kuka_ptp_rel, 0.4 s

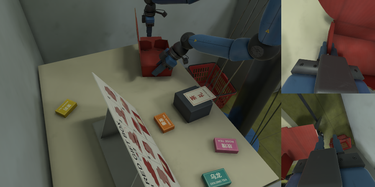R joints 22 12 66 -3 -76 -27, 461 -382 814, 1 -5 -100, 9 -99 5, 32. L joints -46 -6 80 -38 -54 68, 428 16 832, 63 6 -77, 9 -100 1, 13. Torso joints 824. Base. Camera 468 855 1537, 3 -70 -72, -100 -4 0

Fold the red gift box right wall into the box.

R: PTP_REL {A1 -1.04, A2 -0.85, A3 1.28, A4 -0.05, A5 -0.46, A6 1.03}
L: PTP_REL {A1 0.07, A2 -0.04, A3 0.03, A4 0.03, A5 0.06, A6 -0.05}
L: GRIP(3.9)
